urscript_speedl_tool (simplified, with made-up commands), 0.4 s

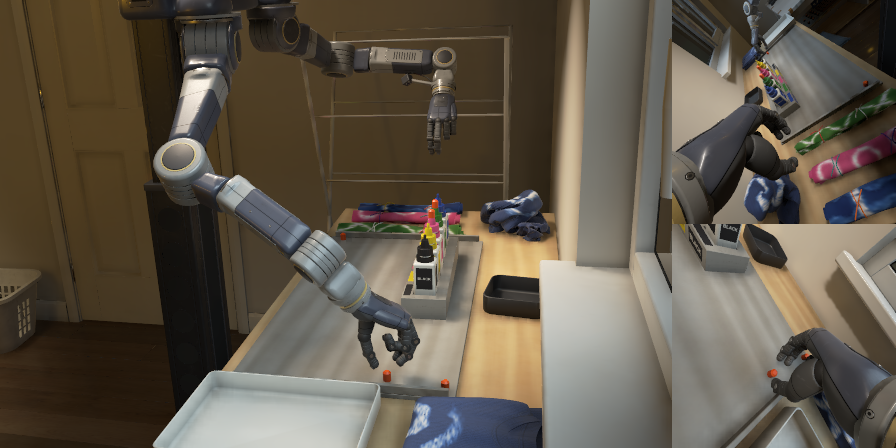R 53 623 1131, 0 100 0, 96 0 29, 28, tips 15 25 124, 24 68 125, 6 68 125, -10 40 66, -22 39 59. L 244 447 1943, 1 100 0, 23 0 97, 37, tips 15 -21 124, 24 -73 125, 6 -73 125, -10 -40 66, -21 -39 59. Base. Camera 674, -2 32 95, 100 5 0

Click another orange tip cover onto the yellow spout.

right: speedl(in_tool([0.001, 0.002, 0.047, -0.01, 0.02, 0.00]), a=5)
right: rq_move(210)
right: set_thumb([0.000, 0.015, 0.000])
right: set_index([0.000, -0.017, -0.001])
right: set_middle([0.000, -0.010, 0.000])
right: set_ring([0.000, 0.000, 0.000])
right: set_little([0.000, 0.000, 0.000])
left: speedl(in_tool([0.000, 0.000, 0.000, 0.00, 0.00, 0.00]), a=5)
left: rq_move(156)
left: set_thumb([0.000, 0.000, 0.000])
left: set_index([0.000, 0.000, 0.000])
left: set_middle([0.000, 0.000, 0.000])
left: set_ring([0.000, 0.000, 0.000])
left: set_little([0.000, 0.000, 0.000])
set_base([0.000, 0.000, 0.000])
